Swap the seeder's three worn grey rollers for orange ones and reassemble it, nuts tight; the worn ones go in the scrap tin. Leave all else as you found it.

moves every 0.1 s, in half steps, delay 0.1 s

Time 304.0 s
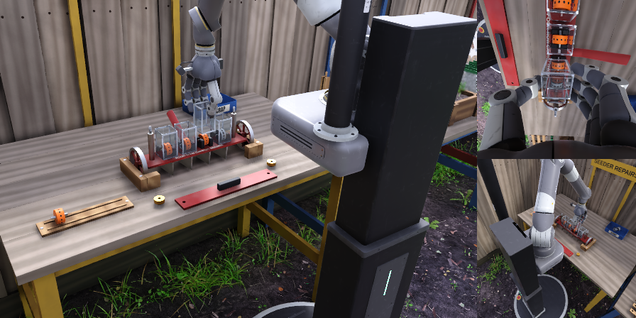C528 R476630581500600499441501581048t500464676i530534678m500535678r470534678e505492517

R500514500
hold
R502498499
hold
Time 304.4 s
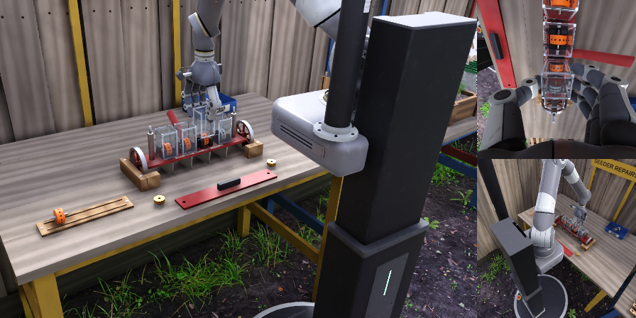C528 R476634581500600500441500581048t500464676i530534678m500535678r470534678e504494519

R500500500502502499500
R499500498502504499500
R499502498502504499500
R500508500
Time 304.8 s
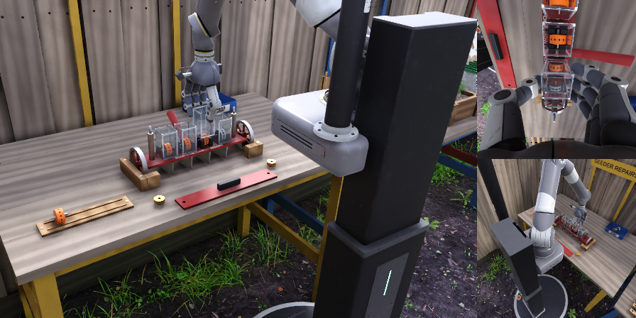C528 R476634581500600500442500582048t500464676i530534678m500535678r470534678e504494518

R501512502
R502512499
R502510499
R500510500
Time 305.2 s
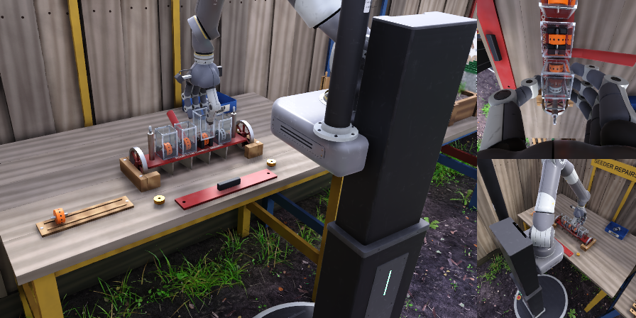C528 R476636581501600501443500582048t500464676i530534678m500535678r470534678e502495519

R500510500
R500510500
R500510500
R500510500
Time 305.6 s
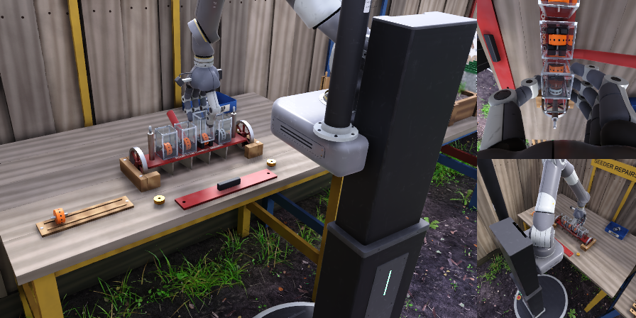C528 R476639581501600501443500582048t500464676i530534678m500535678r470534678e502496520

R500512500
R500512500
R501510502
R501510502
